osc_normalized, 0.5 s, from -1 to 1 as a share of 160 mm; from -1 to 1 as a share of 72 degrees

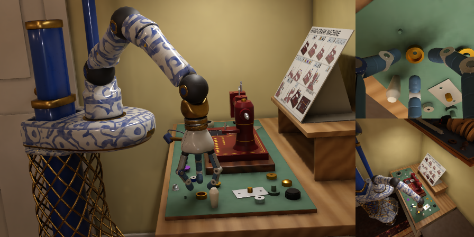R 548 -300 55, 0 0 -100, 61 80 0, 41, tips 0 -29 147, 25 14 147, -25 14 146. Base. Camera 952 -1275 482, -41 88 -23, 91 41 -7

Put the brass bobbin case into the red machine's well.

[0.012, 0.004, -0.181, 0.007, 0.002, -0.004, 0.41, 0.000, 0.000, 0.000, 0.000, 0.000, 0.000, 0.000, 0.000, 0.000, 0.000, 0.000, 0.000]
